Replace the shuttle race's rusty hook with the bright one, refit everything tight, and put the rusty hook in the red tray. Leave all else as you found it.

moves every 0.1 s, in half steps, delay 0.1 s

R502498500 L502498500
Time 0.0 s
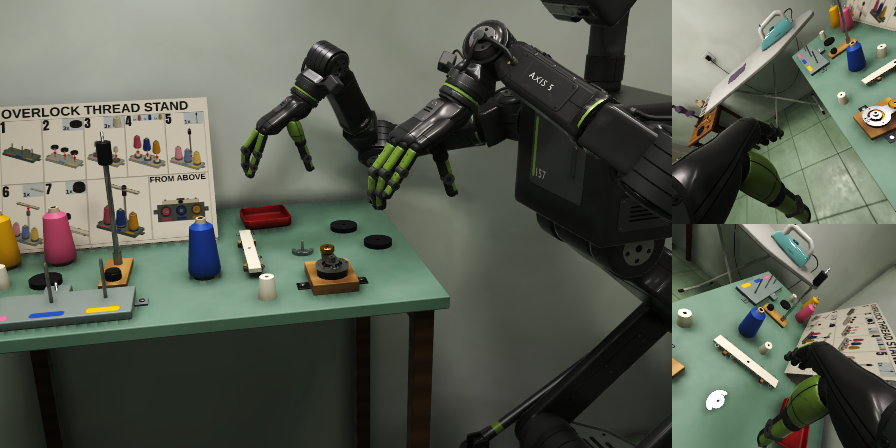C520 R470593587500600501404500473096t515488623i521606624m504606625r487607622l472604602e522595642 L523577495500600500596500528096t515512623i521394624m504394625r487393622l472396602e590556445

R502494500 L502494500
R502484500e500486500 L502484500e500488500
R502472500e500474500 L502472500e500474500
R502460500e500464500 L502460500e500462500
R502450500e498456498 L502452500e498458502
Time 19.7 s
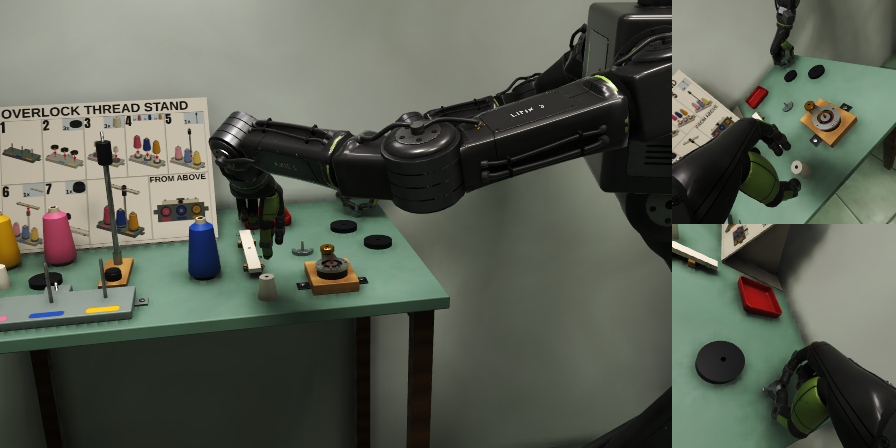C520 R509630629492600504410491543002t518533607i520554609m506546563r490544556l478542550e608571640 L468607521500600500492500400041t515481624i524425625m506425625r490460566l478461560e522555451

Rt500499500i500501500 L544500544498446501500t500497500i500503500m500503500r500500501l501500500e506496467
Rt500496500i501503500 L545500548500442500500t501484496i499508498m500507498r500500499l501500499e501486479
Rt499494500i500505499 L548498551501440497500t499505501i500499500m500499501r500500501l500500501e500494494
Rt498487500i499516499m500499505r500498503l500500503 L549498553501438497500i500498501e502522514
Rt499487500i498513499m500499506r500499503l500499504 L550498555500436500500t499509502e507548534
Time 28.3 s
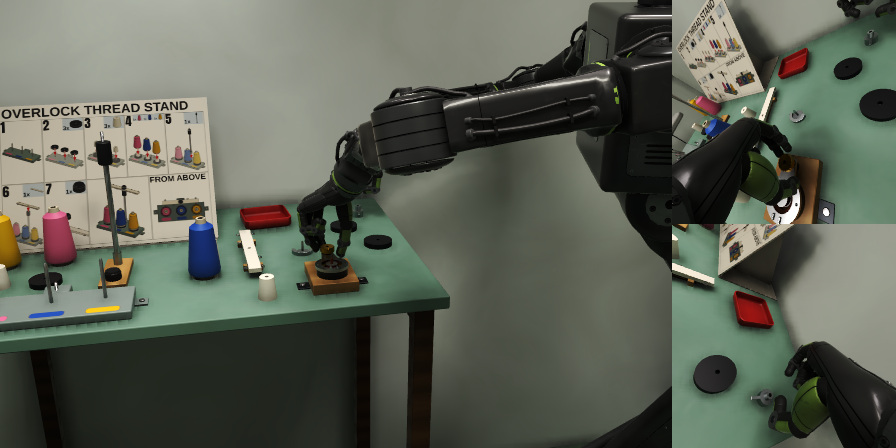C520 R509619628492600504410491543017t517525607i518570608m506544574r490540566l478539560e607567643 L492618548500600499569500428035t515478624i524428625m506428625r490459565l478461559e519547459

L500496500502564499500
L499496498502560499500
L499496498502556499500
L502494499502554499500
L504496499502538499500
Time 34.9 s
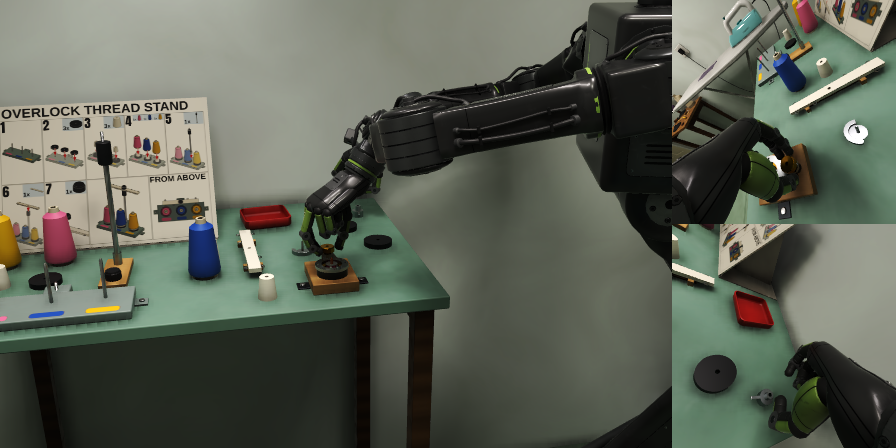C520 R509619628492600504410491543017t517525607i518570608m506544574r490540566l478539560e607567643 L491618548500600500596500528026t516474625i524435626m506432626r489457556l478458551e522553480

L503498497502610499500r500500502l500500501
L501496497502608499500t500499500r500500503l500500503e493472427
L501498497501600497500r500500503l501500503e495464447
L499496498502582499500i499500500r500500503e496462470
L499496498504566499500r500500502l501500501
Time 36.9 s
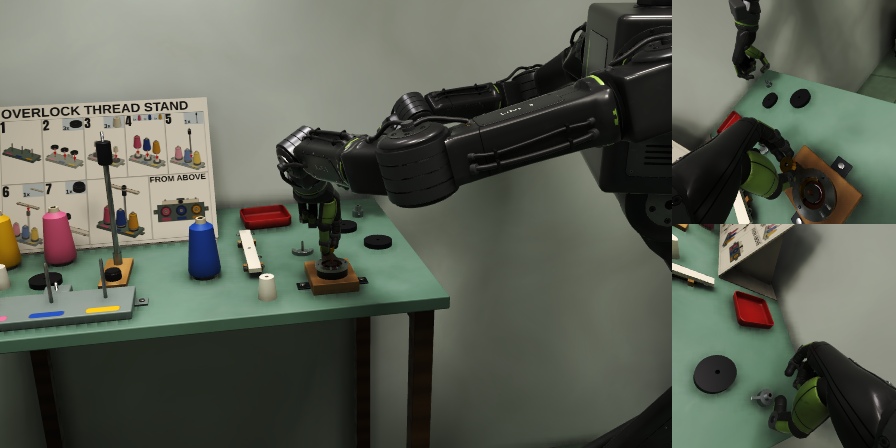C520 R509619628492600504410491543017t517525607i518570608m506544574r490540566l478539560e607567643 L491618548500600500490500401016t514469624i524439626m507436626r490460563l479461557e521556460

L502500499500432500500t503483494r500500497l500500498
L503500497500430500500l500500498e501500489
L501500497500430500500t504482494r500499497l500500498
L501500497500428500500
L501498497500416500500t504483495r500499498l500499498
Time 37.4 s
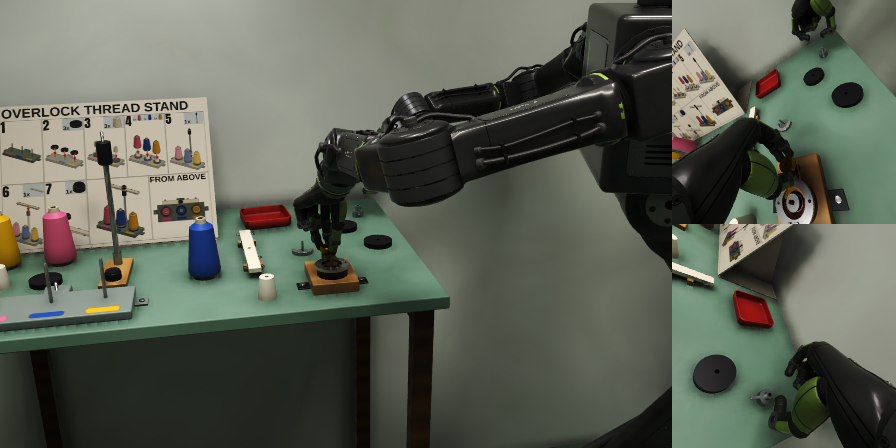C520 R509619628492600504410491543017t517525607i518570608m506544574r490540566l478539560e607567643 L491618548500600500551500414016t514469624i524438625m506436625r490460559l479460553e521555454

L501498497500400500500
L501498497498390501500i499510497r500499498e507528573
L501498497498388501500
L501498497498388501500t502483495r500499499l500499499
L501498497498388501500e525520608
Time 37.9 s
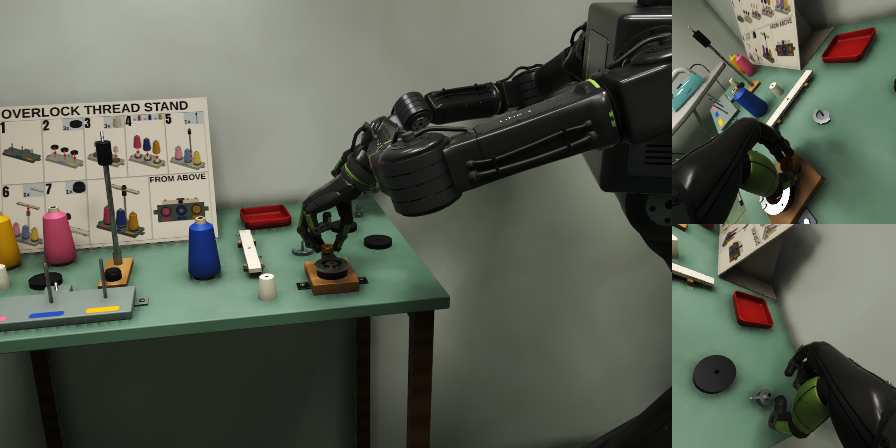C520 R509619628492600504410491543017t517525607i518570608m506544574r490540566l478539560e607567643 L491618549500600500599500487016t516469624i524438625m506436625r490458556l478459551e523562468

L501500497497390499500e522490611
L501500497499390498500e522468611
L501498496498398501500e527466603
L501498496498410501500e534472592
L501498496500420500500
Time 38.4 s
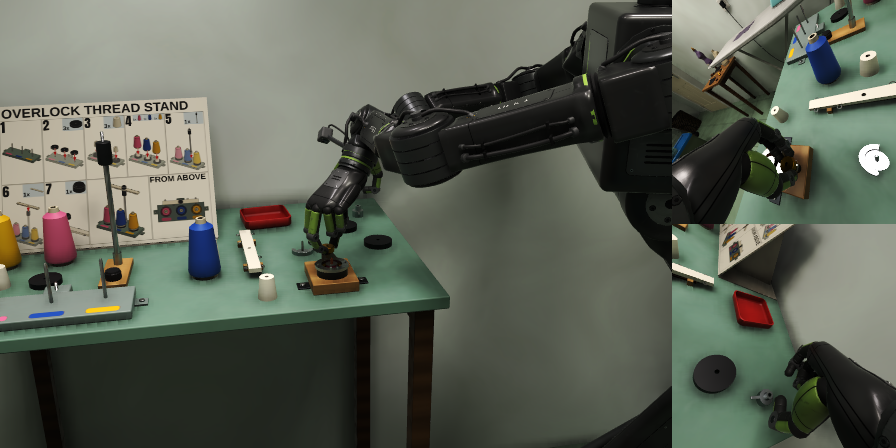C520 R509619628492600504410491543017t517525607i518570608m506544574r490540566l478539560e607567643 L491618549500600500564500577016t516469625i525438625m506437625r490458556l478459550e529560495

L501498496500448500500
L503500495500480500500
hold
hold
L503498495500500500500t502485495i498508498m500506498
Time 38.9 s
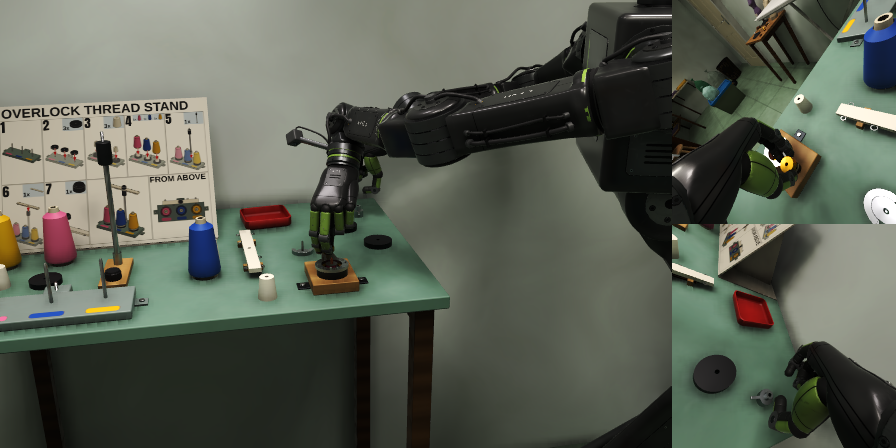C520 R509619628492600504410491543017t517525607i518570608m506544574r490540566l478539560e607567643 L491618548500600500530500596016t516469625i525439625m506437625r490458556l478459550e535557507

L503498497500504500500t501493498i499503499m500503499
L501498497500532500500t500501500i500499500m500499500
L503498497500562500500t500503500i500497500m500497500e465500438
L503498495502582499500t499504500i500496500m500496500
L503500497502596499500
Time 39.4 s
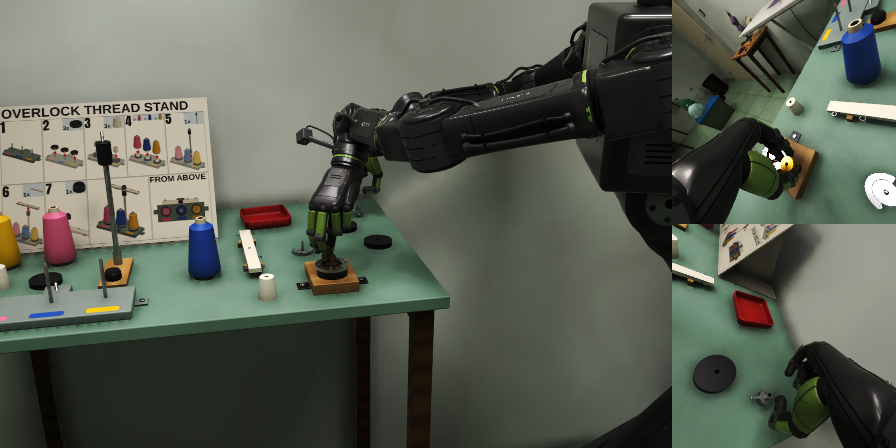C520 R509619628492600504410491543017t517525607i518570608m506544574r490540566l478539560e607567643 L491618549500600499550501586020t516471625i525436626m506435625r490458556l478459550e531558500

L504498499500604500500m500499500
L504498499500608500500t500501500i500499500r500502503l500500503e467476406
L503498497502610499500r500502506l500501503
L503498495502610499500i499500500r500500505l501502506e480472406
L501498497502608499500i499500500r500500503l500501503
